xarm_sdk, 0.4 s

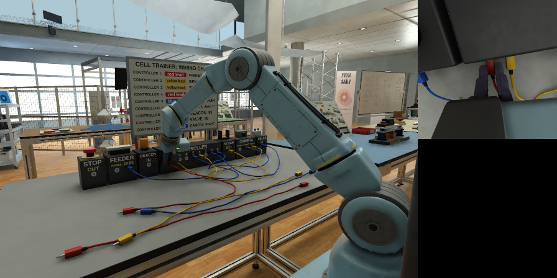R 705 147 61, 43 0 -90, 0 -100 0, 12. Base. Camera -112 507 293, 81 -56 -17, -57 -82 -1
arm.set_servo_cartesian([704.8, 147.5, 61.5, -179.8, -25.4, 0.1])
arm.set_gripper_position(147)
base.move(0.0, 0.0, 0.0)

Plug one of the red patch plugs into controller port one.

arm.set_servo_cartesian([716.6, 148.0, 61.3, -179.8, -26.0, 0.3])
arm.set_gripper_position(0)
